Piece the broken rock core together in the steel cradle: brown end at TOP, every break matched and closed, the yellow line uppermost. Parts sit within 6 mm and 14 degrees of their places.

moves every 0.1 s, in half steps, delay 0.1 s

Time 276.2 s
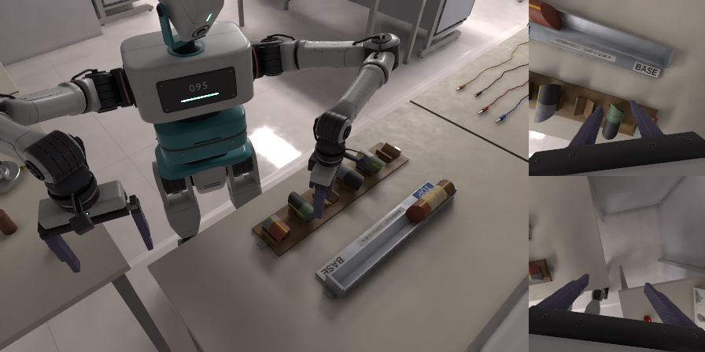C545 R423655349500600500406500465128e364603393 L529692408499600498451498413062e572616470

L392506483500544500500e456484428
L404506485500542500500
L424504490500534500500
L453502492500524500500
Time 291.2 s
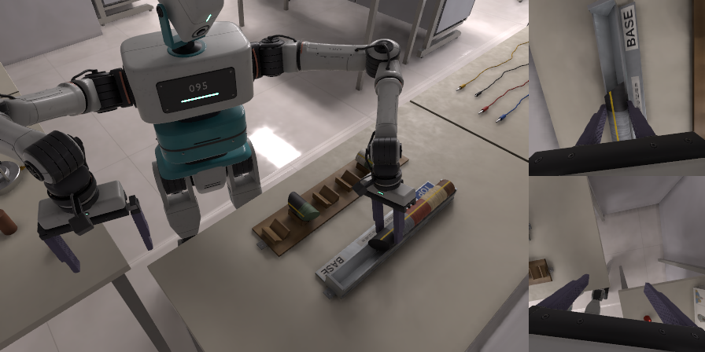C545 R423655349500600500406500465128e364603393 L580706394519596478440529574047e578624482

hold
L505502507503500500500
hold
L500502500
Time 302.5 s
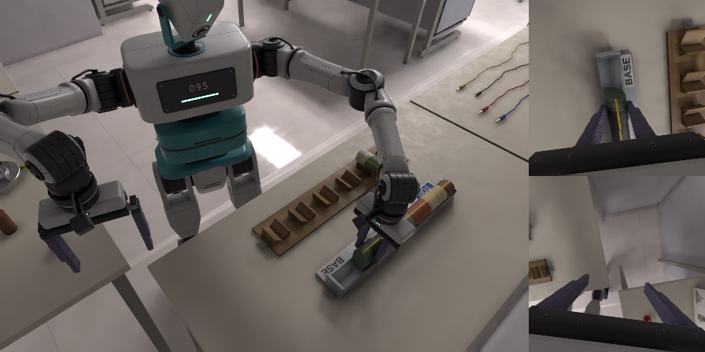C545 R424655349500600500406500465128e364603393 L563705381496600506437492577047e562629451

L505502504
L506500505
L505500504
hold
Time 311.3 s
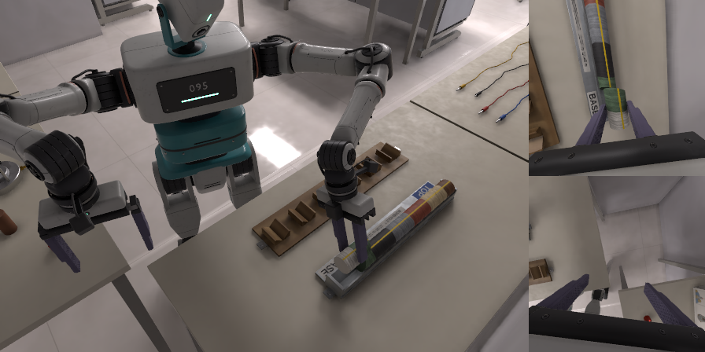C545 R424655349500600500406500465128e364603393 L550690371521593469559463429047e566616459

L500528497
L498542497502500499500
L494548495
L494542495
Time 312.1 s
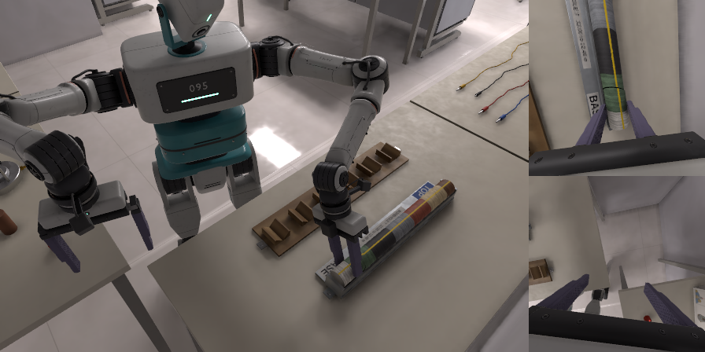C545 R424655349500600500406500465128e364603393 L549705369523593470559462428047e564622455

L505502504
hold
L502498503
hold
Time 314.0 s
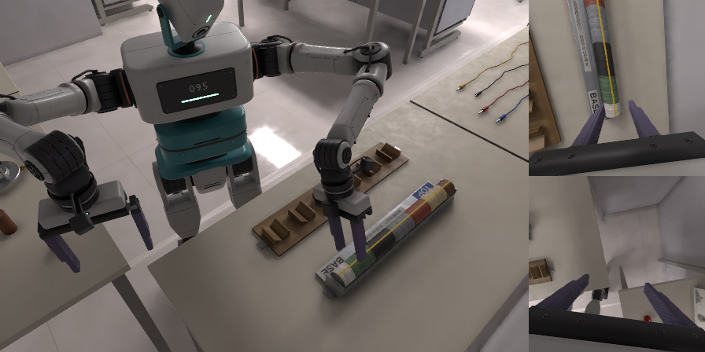C545 R423655350500600500406500465128e365603393 L549686371523592469558462428055e565614459

L504456495500500500540
L502482496500500500540
L500496497500500500540
L500500500500500500540
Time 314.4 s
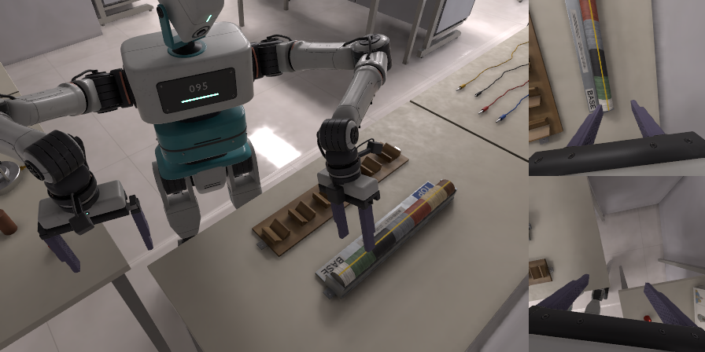C545 R423655350500600500406500465128e365603393 L550675370522593470558463428076e564610459

L500502500499500498533
hold
L500500500500500500500
hold
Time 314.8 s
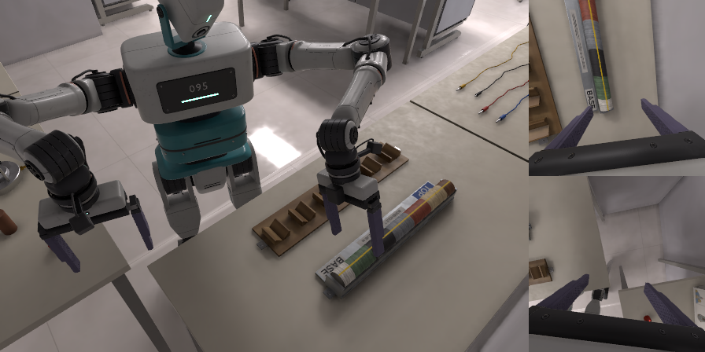C545 R424655350500600500406500465128e365603393 L550676370523592470558462428128e564610459

hold
hold
hold
hold
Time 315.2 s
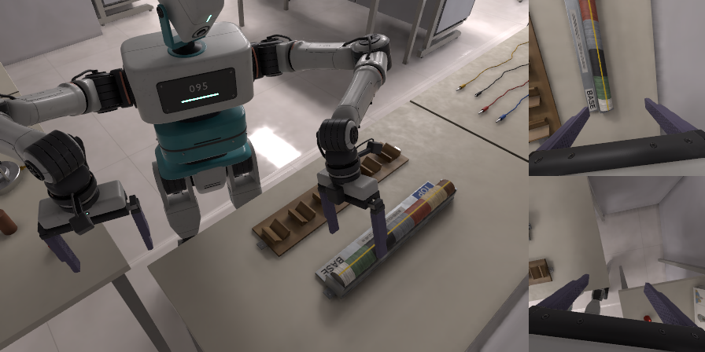C545 R423655350500600500406500465128e365603393 L550675370523593470558462428128e564610459

hold
hold
hold
hold
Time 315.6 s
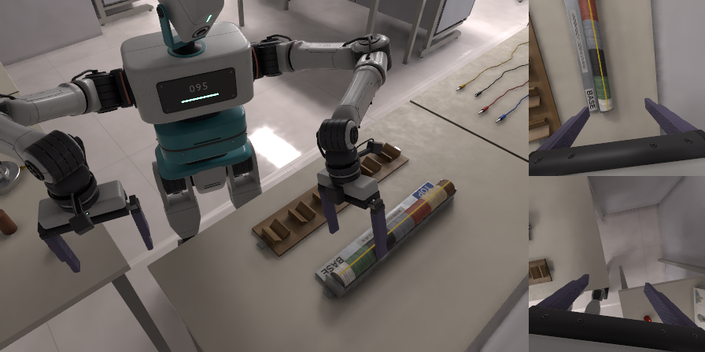C545 R423655350500600500406500465128e365603393 L550675370523593470558462428128e564610459

done
